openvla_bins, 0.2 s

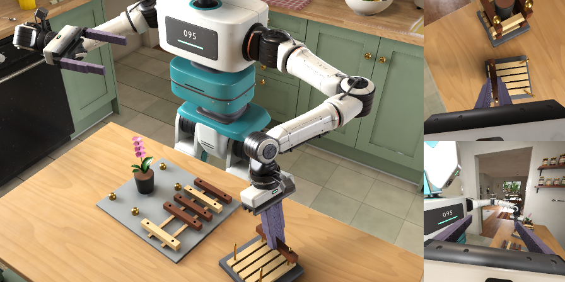R -269 -232 1228, 96 22 -18, -28 69 -67, 128. L 157 244 1118, 19 89 41, -79 39 -48, 17. Base. Camera 952, -1 -79 -61

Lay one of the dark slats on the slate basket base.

128 128 128 128 128 128 255 128 132 131 128 128 128 0 128 128 128
